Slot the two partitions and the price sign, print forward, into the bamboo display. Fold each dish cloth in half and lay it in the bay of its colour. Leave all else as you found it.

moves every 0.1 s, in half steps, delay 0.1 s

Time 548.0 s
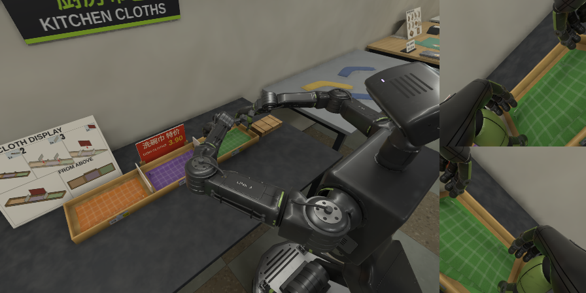C541 R532662475495600507425492566046t515516624i521577626m504578626r487578621l473580609e630616456 L496662448495600507544508410046t515484624i521423625m504422625r488422621l473420609e488611348

R569464421493498494500 L557462414493500494500e483474453
R569462426494500496500 L556462417494500496500
R566466428493500494500 L552464418494500496500
R551468443 L543468436494500496500
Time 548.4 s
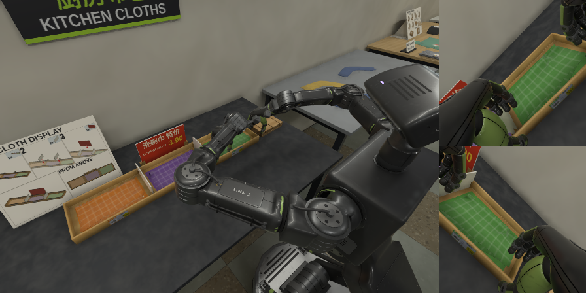C541 R546654459498600503425496566046t515516624i521577626m504577626r487578621l473580609e642612458 L508654430498600503544504410046t515484624i521423625m504423625r488422621l473420609e484606337

R534480460496500495500 L530480455
R517490479 L516490477497502497500
hold
hold
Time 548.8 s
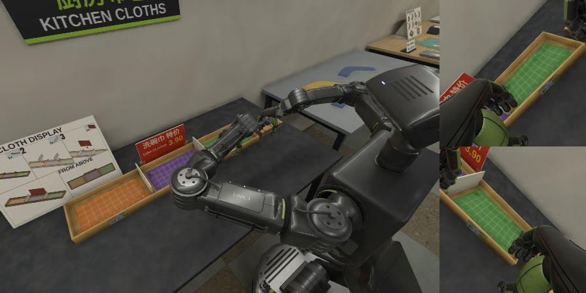C541 R554650450500600501425499566046t515516624i521577626m504577626r487578621l473580609e646609458 L514650419499600501544501410046t515484624i521423625m504423625r488422621l473420609e483604333

hold
hold
hold
hold
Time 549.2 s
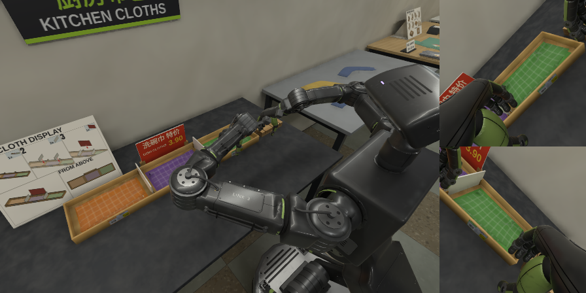C541 R554650450500600500425500566046t515516624i521577626m504577626r487578621l473580609e646609458 L514650419500600500543500410046t515484624i521423625m504423625r488422621l473420609e483603333

hold
hold
hold
hold
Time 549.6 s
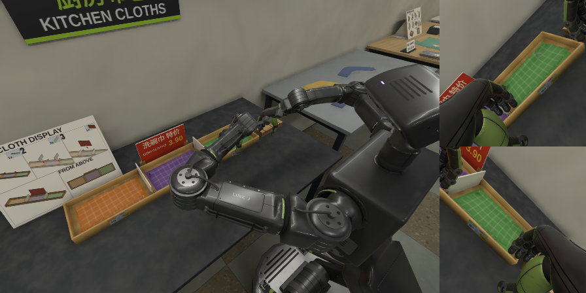C541 R554650450500600500425500566046t515516624i521577626m504577626r487578621l473580609e646609458 L514650419500600500543500410046t515484624i521423625m504423625r488422621l473420609e483603333

hold
hold
hold
hold
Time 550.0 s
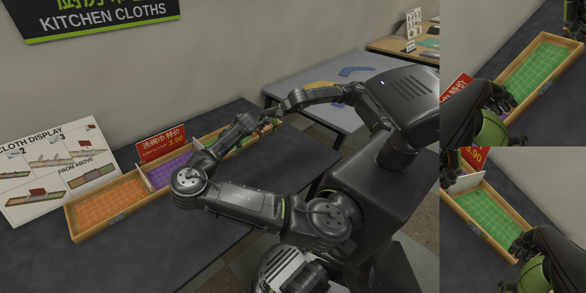C541 R554650450500600500425500566046t515516624i521577626m504577626r487578621l473580609e646609458 L514650419500600500543500410046t515484624i521423625m504423625r488422621l473420609e483603333

done
